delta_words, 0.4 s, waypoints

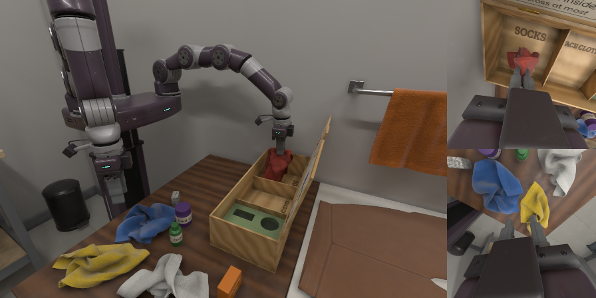R -281 341 471, 0 100 0, 27 0 -96, 36. L 233 364 792, 11 99 13, -44 16 -88, 8. Base. Camera 532, 0 41 91, 100 1 0

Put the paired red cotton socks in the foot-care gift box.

R right 0 L left 22 down 46 near 38 tipnear 5 tipleft 5 close 2 B500500500
